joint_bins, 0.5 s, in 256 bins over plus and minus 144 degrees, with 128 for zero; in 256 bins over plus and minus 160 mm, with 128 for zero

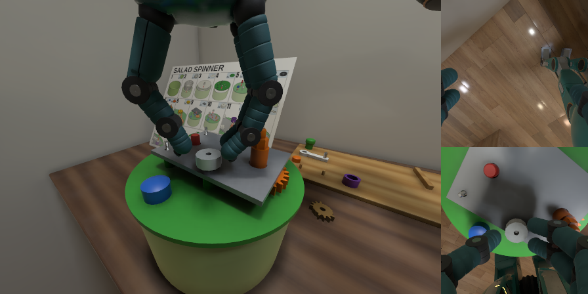R joints 91 41 -58 121 96 -101 -159, 323 -40 168, -1 1 -100, -21 -98 -1, 26, tips 0 -22 145, 12 21 147, -12 21 147. L joints 90 128 -56 127 -56 101 -63, 233 419 302, 1 0 -100, -1 -100 0, 112, tips 0 65 146, 12 -64 147, -12 -64 147. Torso joints 478. Base. Head -14 24. Camera 198 -22 216, 89 -22 -41, -24 -97 0

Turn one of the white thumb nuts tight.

127 128 127 128 126 129 128 36 128 132 128 128 125 128 128 124 128 128 128 128 128 128 128 128 227 128 128 128 128 128 128 128 128 128 128 128 128 128 128 128
